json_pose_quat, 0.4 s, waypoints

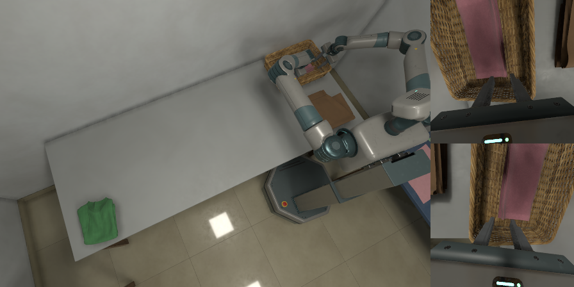R 715 -223 103, 22 2 -98, 97 10 22, 45. L 692 18 103, 22 2 -97, -97 -10 -22, 45. Base. Camera -66 857 1519, 30 -14 -94, -34 -94 3
{"right": {"position": [0.715, -0.223, 0.103], "rotation": [0.074, 0.666, 0.738, 0.082], "gripper": 0.045}, "left": {"position": [0.692, 0.018, 0.103], "rotation": [0.083, -0.737, 0.667, -0.075], "gripper": 0.045}, "base": [0.000, 0.000, 0.000]}

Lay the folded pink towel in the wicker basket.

{"right": {"position": [0.704, -0.223, 0.172], "rotation": [0.063, 0.667, 0.739, 0.071], "gripper": 0.055}, "left": {"position": [0.681, 0.017, 0.172], "rotation": [0.070, -0.738, 0.668, -0.063], "gripper": 0.055}}
